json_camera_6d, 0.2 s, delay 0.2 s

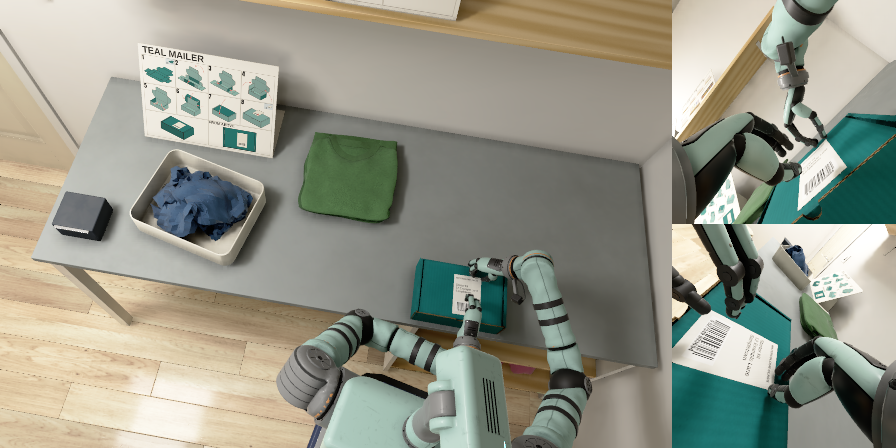R 399 146 1510, -5 43 90, -84 -50 19, 14, tips 13 27 104, 17 53 105, 4 55 105. L 354 218 1440, 7 -32 95, -15 93 32, 19, tips 12 -23 104, 18 -55 106, 3 -55 105. Base. Camera 1496, 5 -43 -90
{"right": {"position": [0.399, 0.146, 1.510], "rotation": [-0.532, 0.752, -0.388, -0.845, -0.500, 0.190], "gripper": 0.014, "thumb": [0.013, 0.027, 0.104], "index": [0.017, 0.053, 0.105], "middle": [0.004, 0.055, 0.105]}, "left": {"position": [0.354, 0.218, 1.440], "rotation": [0.986, 0.166, -0.017, -0.152, 0.934, 0.324], "gripper": 0.019, "thumb": [0.012, -0.023, 0.104], "index": [0.018, -0.055, 0.106], "middle": [0.003, -0.055, 0.105]}, "base": [0.000, 0.000, 0.000]}

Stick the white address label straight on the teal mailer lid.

{"right": {"position": [0.420, 0.152, 1.469], "rotation": [-0.658, 0.665, -0.354, -0.752, -0.610, 0.250], "gripper": 0.075, "thumb": [0.012, -0.006, 0.104], "index": [0.017, 0.085, 0.106], "middle": [0.004, 0.082, 0.106]}, "left": {"position": [0.280, 0.184, 1.445], "rotation": [0.957, 0.287, -0.040, -0.277, 0.946, 0.169], "gripper": 0.064, "thumb": [0.012, 0.001, 0.104], "index": [0.018, -0.080, 0.106], "middle": [0.003, -0.080, 0.105]}, "base": [0.000, 0.000, 0.000]}
